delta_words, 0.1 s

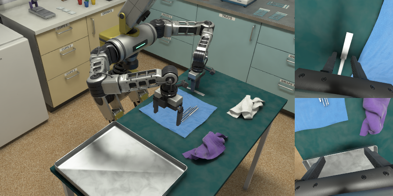R 90 821 925, 0 100 0, 76 0 -65, 110. L 280 977 1348, 0 100 0, -63 0 -77, 40. Base. Camera 1003, 0 62 79, 100 -1 0

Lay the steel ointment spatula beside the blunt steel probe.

L left 6 down 2 away 5 close 3 B500500500
